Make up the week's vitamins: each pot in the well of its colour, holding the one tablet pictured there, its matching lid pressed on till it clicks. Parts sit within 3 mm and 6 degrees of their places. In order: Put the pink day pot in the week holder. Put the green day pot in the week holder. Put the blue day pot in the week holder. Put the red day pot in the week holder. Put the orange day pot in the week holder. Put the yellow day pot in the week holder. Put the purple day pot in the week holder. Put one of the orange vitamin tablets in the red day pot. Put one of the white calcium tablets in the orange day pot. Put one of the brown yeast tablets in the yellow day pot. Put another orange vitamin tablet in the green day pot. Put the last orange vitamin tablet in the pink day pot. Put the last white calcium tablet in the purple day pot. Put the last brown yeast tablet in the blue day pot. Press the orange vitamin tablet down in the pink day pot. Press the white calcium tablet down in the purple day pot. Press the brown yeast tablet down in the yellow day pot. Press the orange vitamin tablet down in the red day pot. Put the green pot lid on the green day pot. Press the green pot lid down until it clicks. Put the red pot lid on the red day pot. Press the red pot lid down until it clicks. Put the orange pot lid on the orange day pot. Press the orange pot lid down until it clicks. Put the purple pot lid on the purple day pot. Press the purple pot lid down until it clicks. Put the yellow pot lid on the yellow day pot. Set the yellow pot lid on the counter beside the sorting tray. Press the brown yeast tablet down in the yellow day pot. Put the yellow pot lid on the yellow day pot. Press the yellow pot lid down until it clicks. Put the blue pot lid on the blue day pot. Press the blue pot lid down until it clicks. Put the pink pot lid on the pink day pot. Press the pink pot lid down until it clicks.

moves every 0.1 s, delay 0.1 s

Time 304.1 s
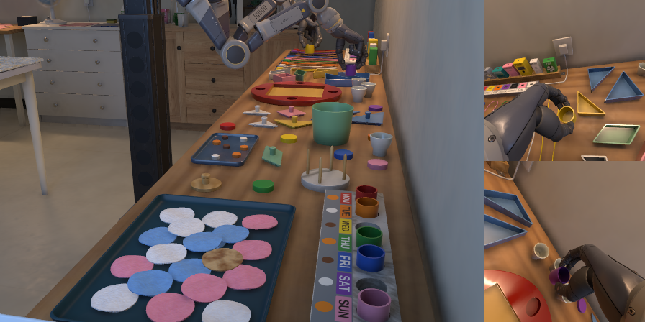C521 R587572663507599487598495519029t515525624i524569626m506569625r491541558l479540552e494560653 L569568767500591459401495488029t515476624i524433625m506432625r490457556l478458551e485572778

R452495481500502501500r499501499l500501499
R451495480
R451495480500501501500
R451496481500502501500r500502499
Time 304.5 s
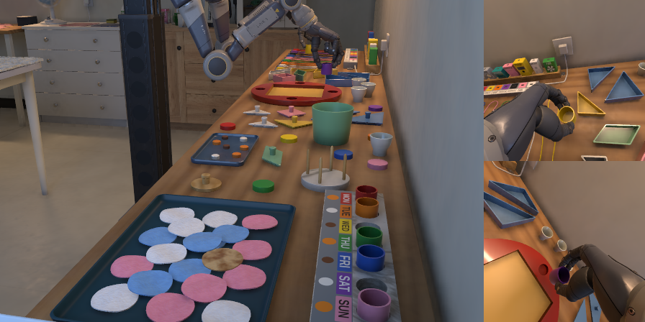C521 R565569654507599487599495516029t515525624i524569626m506569625r490542557l478541551e480568652 L569568767500591459401495488029t515476624i524433625m506432625r490457556l478458551e485572778

R453498482500502501500
R456499483
R464501486500501501500 Lt502488498i498507499
R475502489500502501500
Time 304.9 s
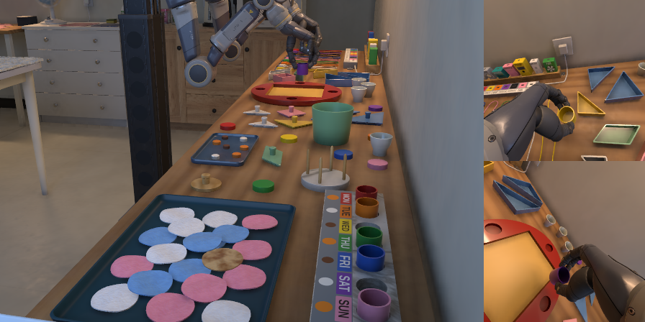C521 R546568647506599487599496514029t515525624i524569626m506569625r490543556l478541551e467574652 L569568767501591459401495488029t515476624i524433625m506432625r490457556l478458551e485572778

R487502494t500510498m500495499
Rt500508499i499495499m500496499
hold
Ri499496499
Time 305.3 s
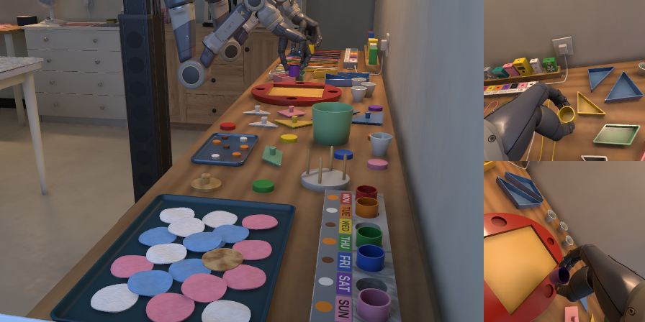C521 R541569645505599487599496513030t514524624i524569626m506569625r490543556l478541551e461575653 L569568767501591459401495488029t516476624i523432626m506432625r490457556l478458551e485572778

Rt501509498
hold
R499500499
hold
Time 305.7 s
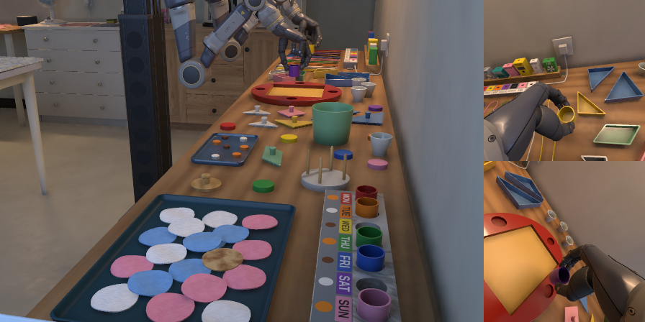C521 R541569645505599487599497513030t515525624i523569626m506569625r490543556l478541551e462575652 L569568767501591459401495488029t516476624i523432626m506432625r490457556l478458551e485572778

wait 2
B500499500
B500495500
B500490500
B500485500
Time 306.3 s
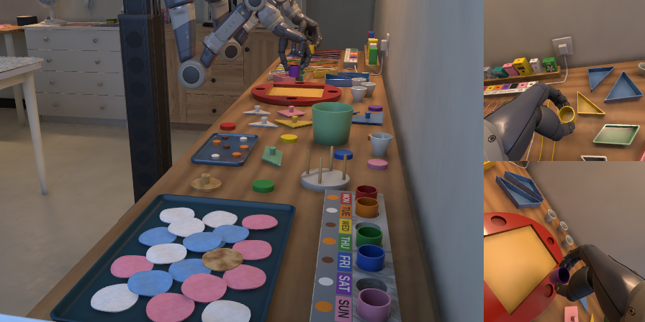C521 R541569645505599487599497513030t515525624i523569626m506569625r490543556l478541551e461575652 L569569766500591459401495488029t516476624i523432626m506432625r490457556l478458551e485572777

B500481500
Lt500488497 B500476500
R499500499 B500471500
B500466501
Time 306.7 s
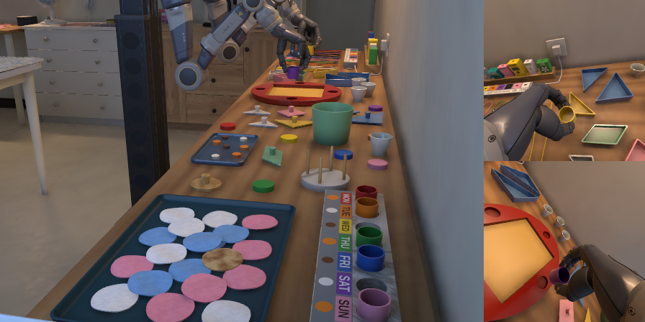C521 R539569636505599487599497513030t515525624i523569626m506569625r490543556l478541551e460575644 L567568758500591459401495488029t516476624i523432626m506432625r490457556l478458551e483572769

Rt499508498 B501462501
B501458500
B500454500
B500451500
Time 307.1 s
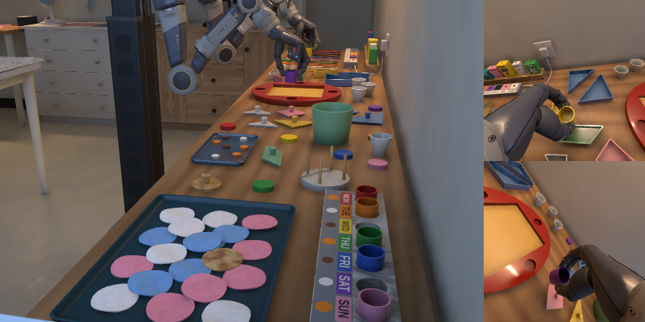C521 R536569622505599487599497513030t514524624i523569626m506569625r490543556l478541551e456575627 L564568744501591459401495488029t516476624i523432626m506432625r490457556l478458551e480572753

B500447500
B500444500
B500441501
B501438501
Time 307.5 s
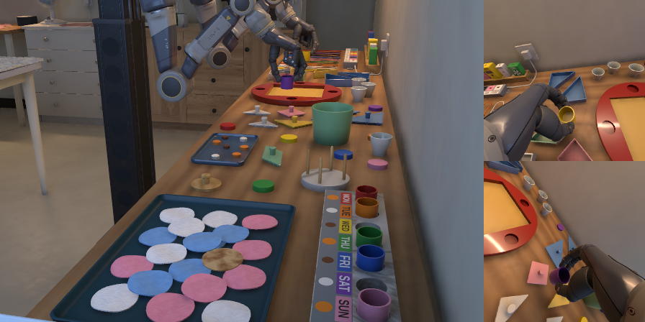C521 R531569597505599487599497513030t514524624i523569625m506569625r490543556l478541551e451575604 L558568719501591459401495488029t516476624i523432626m506432625r490457556l478458551e475572730

B501435501
B500433500
B500432500
Rt501509498 B500430500
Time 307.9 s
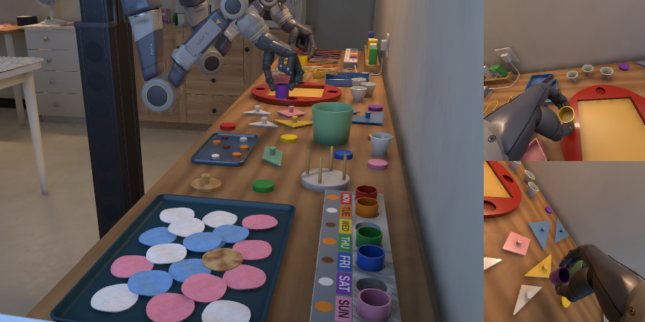C521 R525569569505599487599497513030t514524624i523569625m506569625r490543556l478541551e445575576 L552569691501591459401495487029t516476624i523432626m506432625r490457556l478458551e468572702

B501429501
B501428501
B500428500
B500427500
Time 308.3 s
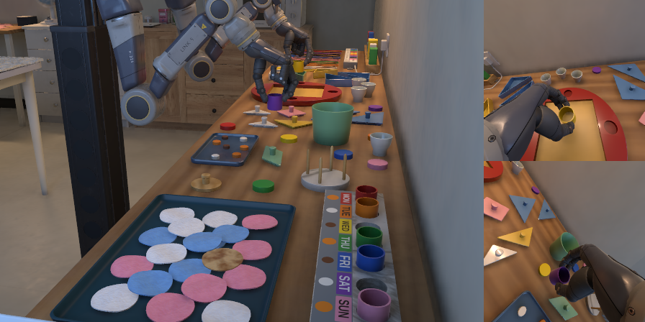C521 R518569538505599487599497513030t514525624i523569625m506569625r490543556l478541551e439575545 L546568660501591459401495487029t516476624i523432626m506432625r490457556l478458551e462572671

B500427501
B500428501
B500429500
B501431500
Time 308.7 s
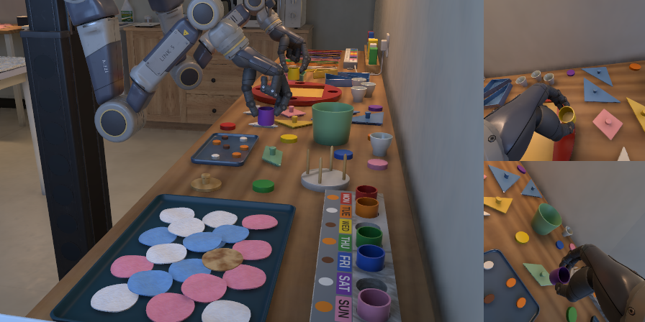C521 R511569506505599487599497513030t514525624i523569625m506569625r490543556l478541551e432575513 L538568628501591459401495487029t516476624i523432626m506432625r490457556l478458551e455572639

B501432501
B500434501
B500436500
B500438500
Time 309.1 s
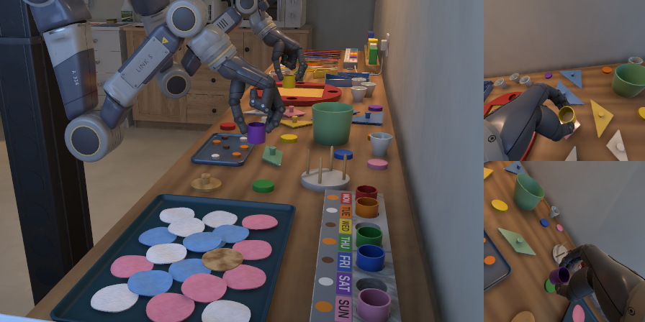C521 R505569476505599487599497514030t514525624i523569625m506569625r490543556l478541551e426575483 L532568598501591459401495487029t516476624i523432626m506432625r490457556l478458551e448572609

B501441500
B501444501
B500448501
B500451500
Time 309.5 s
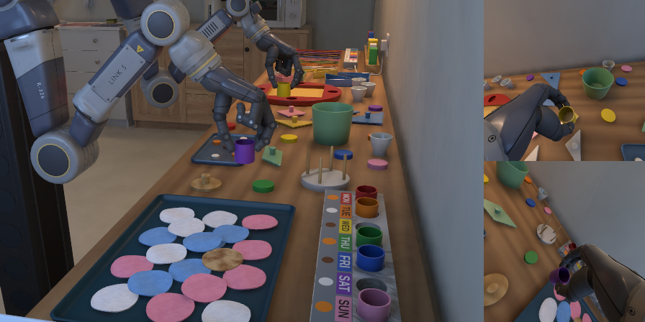C521 R500569450505599487599497514030t514525624i523569625m506569625r490543556l478541551e420575457 L527568572501591459401495487029t516476624i523432626m506432625r490457556l478458551e443572583

B500455500
B500459500
B500463500
B500467500
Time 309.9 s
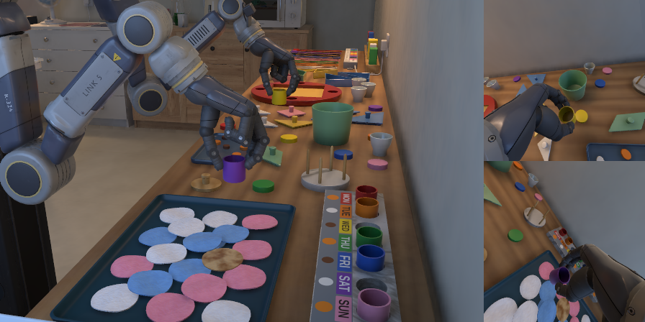C521 R495569430505599487599497514030t514525624i523569625m506569625r490543556l478541551e416575437 L522568552501591459401495487029t516476624i523432626m506432625r490457556l478458551e438572563

B500472501
Rt502508499 B500477500
B500482500
B500486500
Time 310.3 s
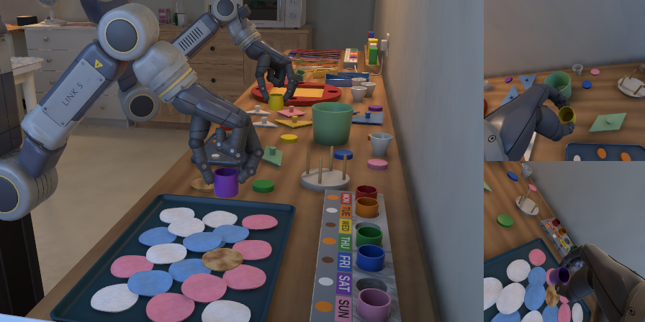C521 R493569417505599487599497514030t514524624i523569625m506569625r490543556l478541551e413575424 L520568539501591459401495487029t516476624i523432626m506432625r490457556l478458551e436572550

B500491500
hold
hold
hold
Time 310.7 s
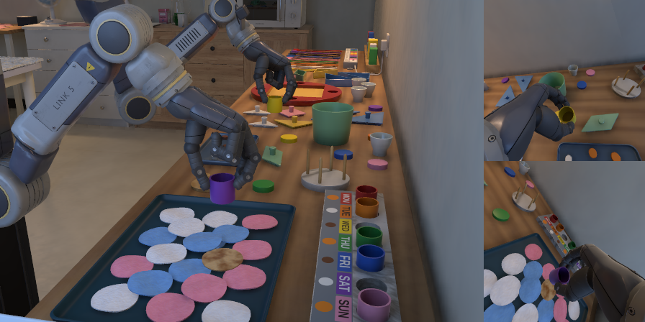C521 R492569413505599487599497514030t515524625i523569625m506569625r490543556l478541551e412575420 L519568535501591459401495487029t516476624i523432626m506432625r490457556l478458551e435572546

Rt500509498m500497499
hold
hold
R506497495
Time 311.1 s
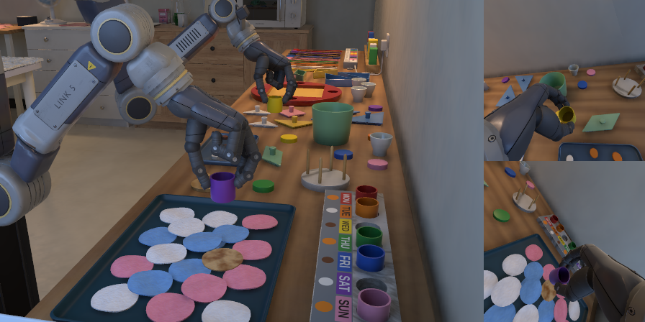C521 R492569414505599487599497514030t515524624i523569625m506569625r490543556l478541551e412575420 L519568536501591459401495487029t516476624i523432626m506432625r490457556l478458551e435572546

R514496490
R523499483501500501500
R530503477
R534506474
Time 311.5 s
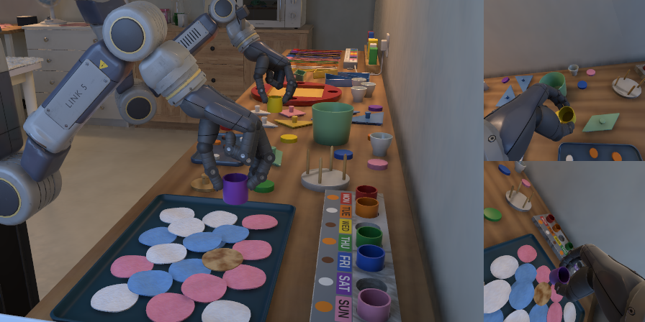C521 R498568409504599487599497514030t515525624i523570625m506569625r490543556l478541551e419573418 L519568536501591459401495487029t516476624i523432626m506432625r490457556l478458551e435572546

R536508474500500500500t500510498i500494499m500495499
R536509473500500500500t500512497m500495498
R536510473500500500500i499493498m500494498
R536511474501500500500
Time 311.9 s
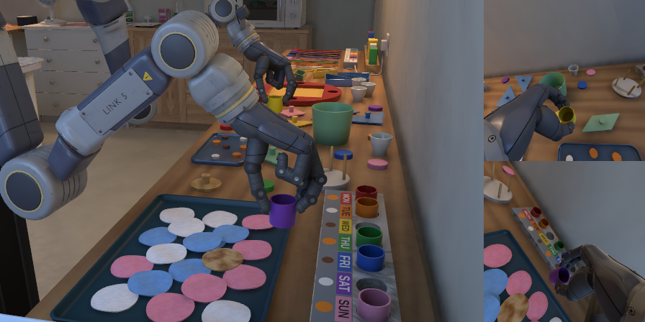C521 R512571399503599488599499514029t515525624i524569626m506569626r490543556l478541551e430569414 L519568536501591459401495487029t516476624i523432626m506432625r490457556l478458551e435572546

R536511474
R535512475500500500500
R531512477
R523511483500500500500
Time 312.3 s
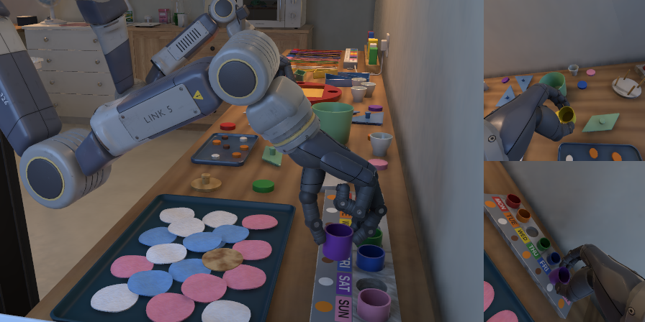C521 R531577386502599489599500514029t514525624i523569625m506569625r490543556l478541551e440561408 L519568536501591459401495487029t516476624i523432626m506432625r490457556l478458551e435572546

R516509489
R508505494
Rt500510498i500495499m500496499
Rt500508498i500496499
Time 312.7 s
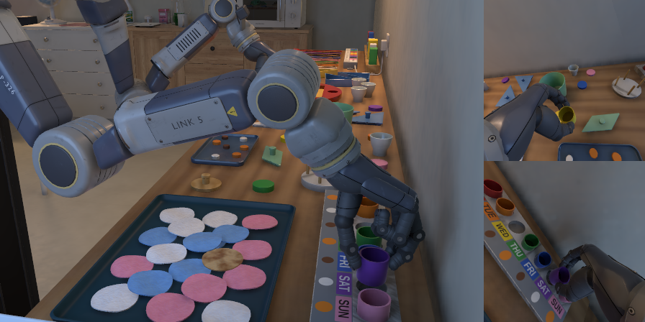C521 R538581381501599490599501514029t514525624i523569625m506569625r490543556l478541551e445557405 L519568536501591459401495487029t516476624i523432626m506432625r490457556l478458551e435572546

hold
Rm500496499
hold
R500501500499500503500
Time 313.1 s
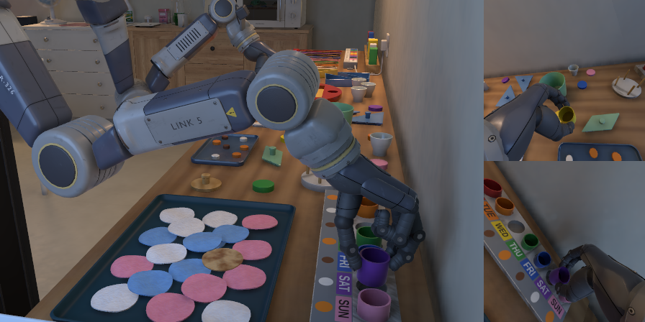C521 R539581380501599489599500514030t514524624i524569625m506569625r490543556l478541551e445557405 L519568536501591459401495487029t516476624i523432626m506432625r490457556l478458551e435572546

R501504501496500509500
R501506501495500510500
R500506501
R500504501
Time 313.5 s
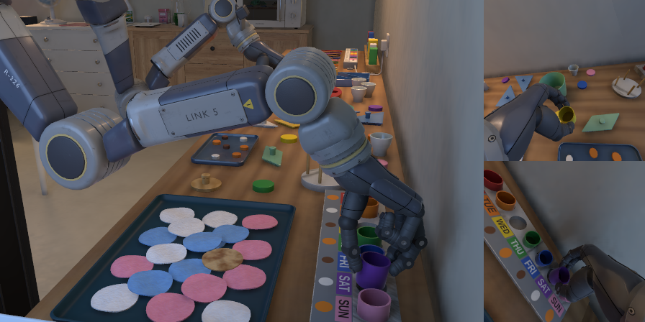C521 R539583380493599486599509514030t514524624i524569625m506569625r490543556l478541551e449553405 L519568536501591459401495487029t516476624i523432626m506432625r490457556l478458551e435572546

R502502501501500499500
R502501500501500495500
R497502499501500490500
R494506499501500490500t502509499
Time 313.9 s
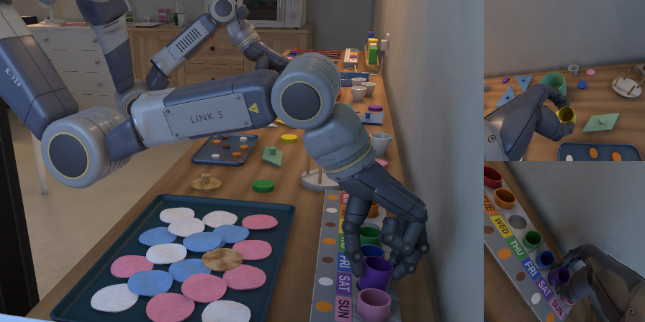C521 R540585381494599485599508514030t514524624i524569625m506569625r490543556l478541551e448554405 L519568536501591459401495487029t516476624i523432626m506432625r490457556l478458551e435572546

R495509499501500494500t502510498
R496509499501500497500t502512497i499495499
R498506500t501514497m500496499
Rt501511498
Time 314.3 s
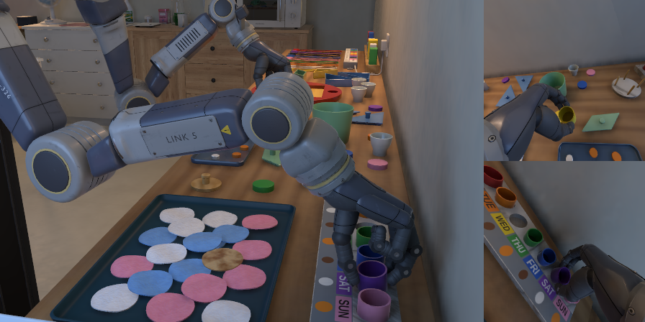C521 R538587380504599487599498514030t515524624i524569625m506568625r490543556l478541551e442560407 L519568536501591459401495487029t516476624i523432626m506432625r490457556l478458551e435572546

Rt501508498i499495499m500496498
Rt501509498
Rt500505499i500497499m500498499 L500497495
Rt500501500i501500500m500500501 L502494486
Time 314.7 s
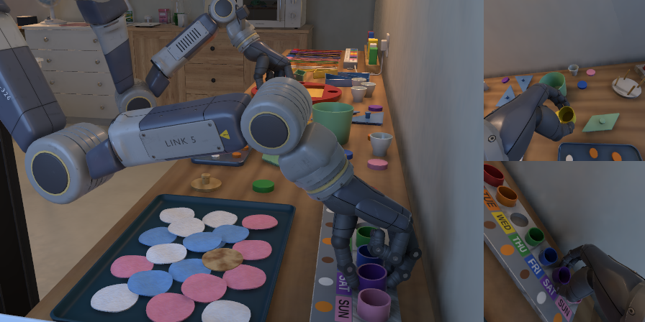C521 R538588381504599487599498514030t515524624i523570625m506569625r490543556l478541551e442560407 L519568536501591459401495487029t516476624i523432626m506432625r490457556l478458551e435572546

R500498499t500499500i500501500m500502500 L506492474
R500496499t500497500i500503500m500503500 L509493462501500500500
R499492500t500496500i499504500m500504500 L511494454
R498485500t500495500i500505500m500506500r500499502l500499502 L511495450
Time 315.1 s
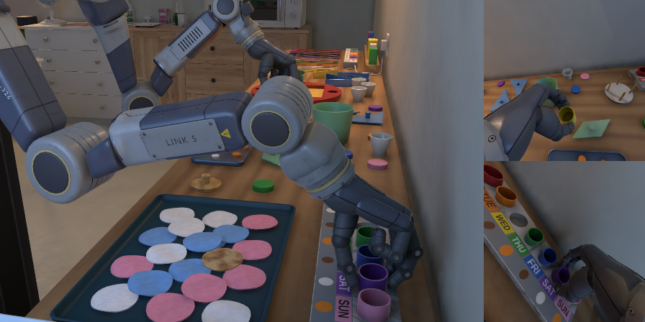C521 R539587380504599487599498514034t515523624i524571625m506571625r490543556l478541551e442560407 L522566525501591460401495487029t516476624i523432626m506432625r490457556l478458551e439572546

R498479496502500501500r500500504l501497503 L511496450
R497477490505500502500r500499504l500498505 L511497450
R497481484508500502500r500497504 L512498450e526491495
R496490482509499502500r500497504l500500502 L512499449e527489493
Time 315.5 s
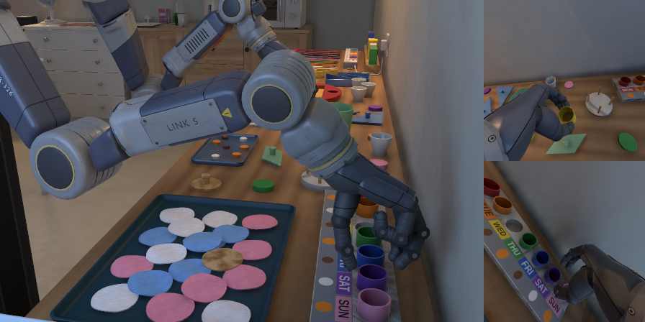C521 R538579378503599490599499514043t515518624i524576625m506577625r490543560l479539554e445557404 L527564502501592460401495487029t516476624i523432626m506432625r490457556l478458551e447569543

R497496486507499502500t500499500r500499505l501500502 L512499450501500500500
R498498494 L511499450
R498499499r500500502l501500502 L511501450t500488497i500508498m499504499
Rr500500501l500500502 L511502451
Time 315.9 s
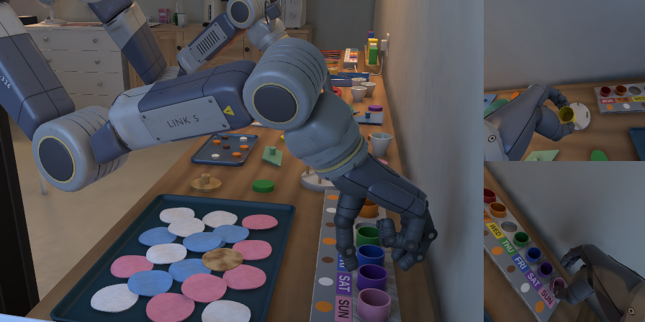C521 R537577373500600500599500514044t515517624i524576625m506577625r490540565l479539557e448552400 L532564479500592461401495487029t516476624i523432626m506432625r490457556l478458551e460564538

L512502451
L512503451e523482476
L512505451500499499500e521481474
L512506451
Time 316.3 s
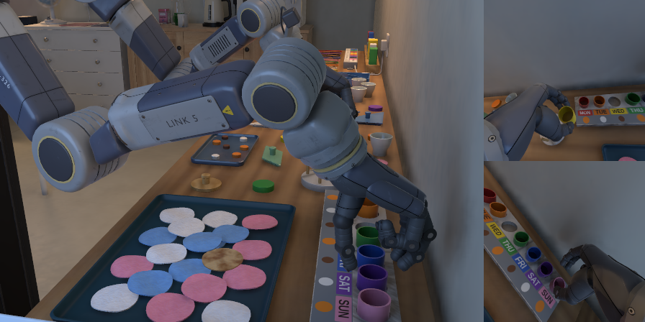C521 R537577373500600500599500514044t515517624i524576625m506577625r490540566l479539559e448552400 L538566457500592461401495487029t515476624i525433626m505431625r490457556l478458551e470557528

L511508451500500500500
L511510452
L511515455
L510520459500500499500
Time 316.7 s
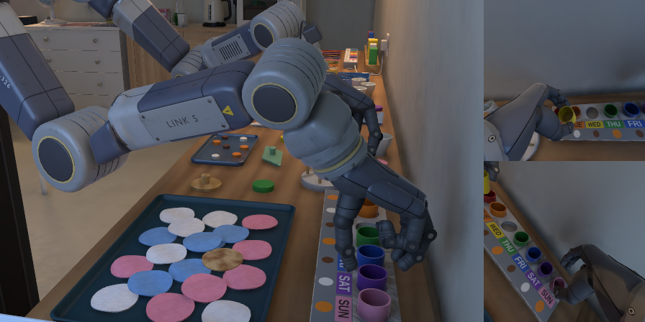C521 R537577373500600500599500514044t515517624i524576625m506577625r490540566l479539559e448552400 L543570434500592462401494486029t515476624i525433626m505431625r490457556l478458551e477549513

L508522469
L504521482
R499499501 L502516494500499500500
L501507500t502489498
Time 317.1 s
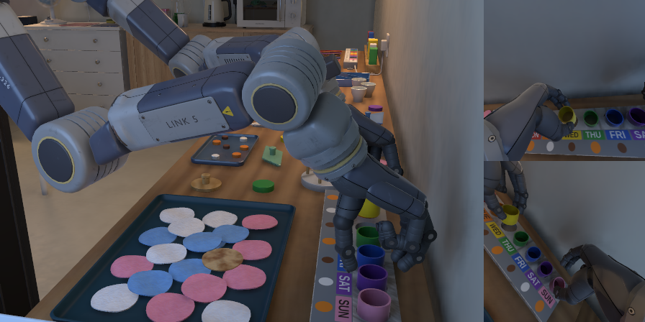C521 R537577373500600500599500514044t515517624i524576625m506577625r490540566l479539559e448552400 L547578420501593462401495486029t515476624i525433626m505431625r490457556l478458551e477543501

hold
hold
hold
L499500502
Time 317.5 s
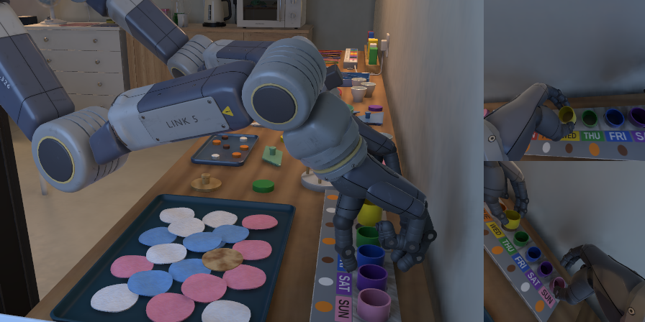C521 R537577373500600500599500514044t515517624i524576625m506577625r490540566l479539559e448552400 L547581419501593462401495485029t515476624i525433626m505431625r490457556l478458551e477543500

L499500503
R499499502 L499500503
L499499503
R499499502 L499499502
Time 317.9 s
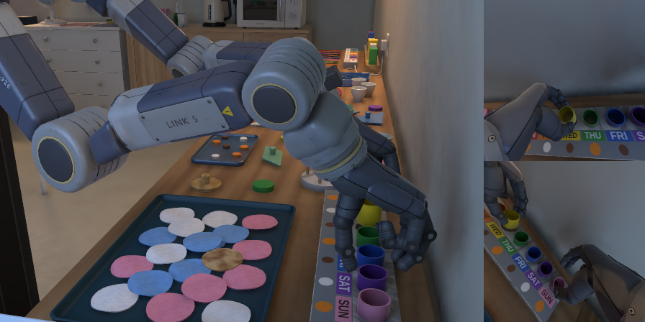C521 R537577373500600500599500514044t515517624i524576625m506577625r490540566l479539559e448552400 L547581419501593462401495485029t515476624i525433626m505431625r490457556l478458551e476543501

hold
hold
L501503501501501507500
L502506501501501513500
L500505500500500509500
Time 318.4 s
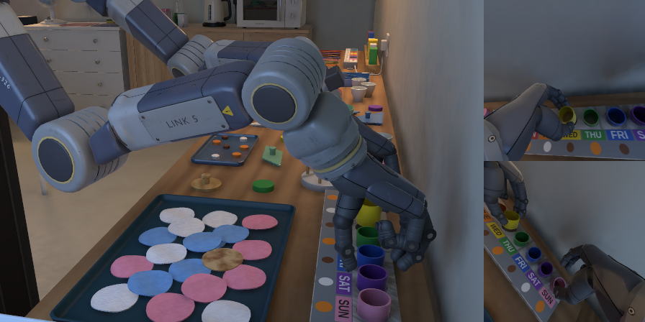C521 R537577373500600500599500514044t515517624i524576625m506577625r490540566l479539559e448552400 L547582420496593463401491486029t515476624i525433626m505431625r490457556l478458551e477542500

L499505501
L501503502
L503501502500500497500
L500501501501500493500
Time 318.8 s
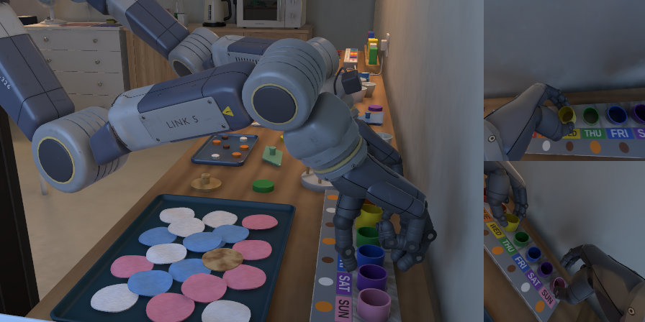C521 R537577373500600500599500514044t515517624i524576625m506577625r490540566l479539559e448552400 L548585420489592463403483486029t515476624i525433626m505431625r490457556l478458551e478539497

L496504501502500489500
L495506501501500491500
L496507501500500496500e499504504
L498505501
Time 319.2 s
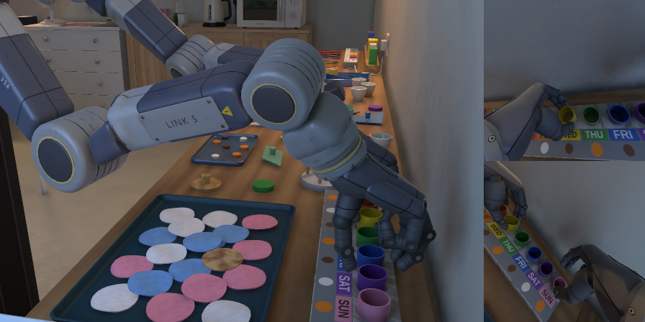C521 R537577373500600500599500514044t515517624i524576625m506577625r490540566l479539559e448552400 L547586419500594465401495486029t516476624i525433626m505432625r490457556l478458551e476543500

L499501501
L499501501500500500500
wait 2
Rt500497501i499505501m500496498
Rt500488502i497514502m499480487
